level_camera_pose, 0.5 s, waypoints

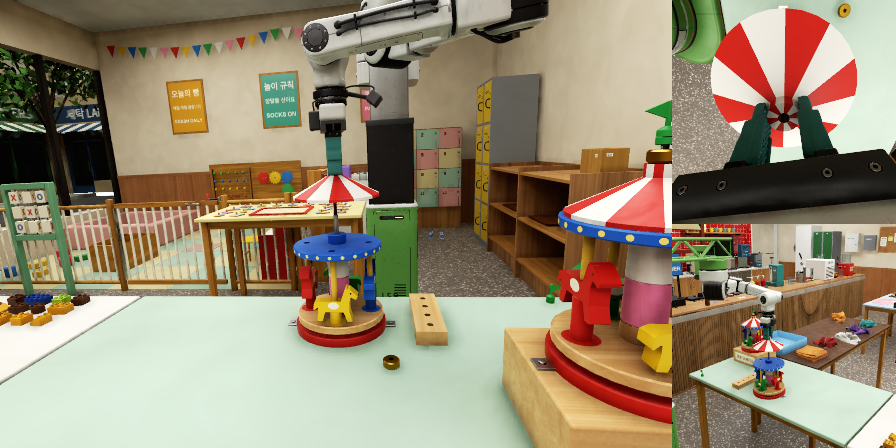R -5 33 749, 0 100 0, 5 0 -100, 30. Base. Camera 382, -1 20 98, 100 5 0
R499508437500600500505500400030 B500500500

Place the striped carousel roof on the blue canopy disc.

R498513438500600500505500400000
